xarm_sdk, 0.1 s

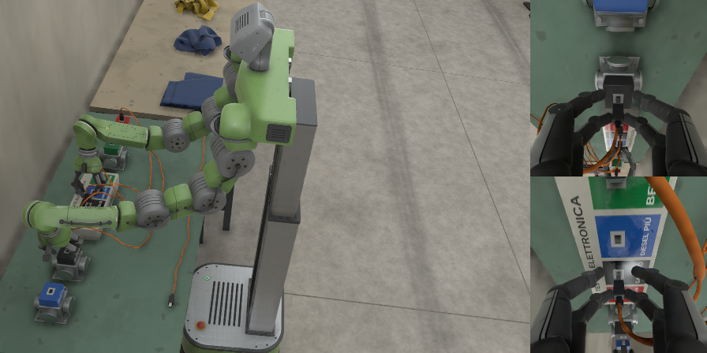R 593 15 105, 0 31 -95, -100 1 0, 36, tips 18 -26 147, 18 26 147, -18 14 145, -18 -14 145. L 588 301 142, -1 -32 -95, 100 -2 -1, 36, tips 18 26 147, 18 -26 147, -18 -15 144, -18 14 144. Base. Camera 73 1337 1502, -6 -73 -68, -99 -3 12
right.set_servo_cartesian([593.1, 14.5, 105.0, 180.0, 18.1, -90.7])
right.set_gripper_position(244)
right.move_thumb(18.4, -26.1, 146.7)
right.move_index(18.4, 26.1, 146.5)
right.move_middle(-18.4, 14.3, 144.9)
right.move_ring(-18.4, -14.1, 144.8)
left.set_servo_cartesian([587.9, 300.8, 142.0, -179.6, 18.7, 89.1])
left.set_gripper_position(243)
left.move_thumb(18.4, 26.2, 146.6)
left.move_index(18.4, -25.8, 146.6)
left.move_middle(-18.4, -14.8, 144.0)
left.move_ring(-18.4, 13.6, 143.7)
base.move(0.0, 0.0, 0.0)

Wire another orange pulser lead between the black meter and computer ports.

right.set_servo_cartesian([593.4, 15.1, 98.1, 179.7, 18.0, -90.8])
right.set_gripper_position(241)
right.move_thumb(18.4, -25.7, 146.7)
right.move_middle(-18.4, -5.3, 136.0)
right.move_ring(-18.4, 5.4, 136.0)
left.set_servo_cartesian([587.5, 301.0, 134.7, -179.6, 18.7, 89.2])
left.set_gripper_position(245)
left.move_thumb(18.4, 26.5, 146.5)
left.move_index(18.4, -25.9, 146.6)
left.move_middle(-18.4, 3.7, 135.4)
left.move_ring(-18.4, -5.0, 135.0)
